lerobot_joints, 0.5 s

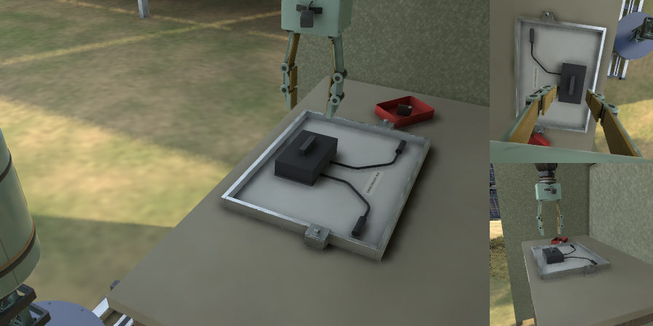R joints 55 36 99 0 44 -54, 482 -644 164, 0 -1 -100, 1 100 -1, 80. Torso joints 166. Base. Camera -409 -972 635, 73 40 -56, 48 -88 -1
{"j1.pos": 54.8, "j2.pos": 36.4, "j3.pos": 99.0, "j4.pos": -0.3, "j5.pos": 44.1, "j6.pos": -53.9, "grip.pos": 45, "t1.pos": 166.4, "forward.pos": 0.0, "left.pos": 0.0, "turn_left.pos": 0.0}

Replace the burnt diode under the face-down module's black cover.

{"j1.pos": 54.8, "j2.pos": 36.2, "j3.pos": 98.4, "j4.pos": -0.3, "j5.pos": 45.3, "j6.pos": -53.9, "grip.pos": 45, "t1.pos": 166.2, "forward.pos": 0.0, "left.pos": 0.0, "turn_left.pos": 0.0}
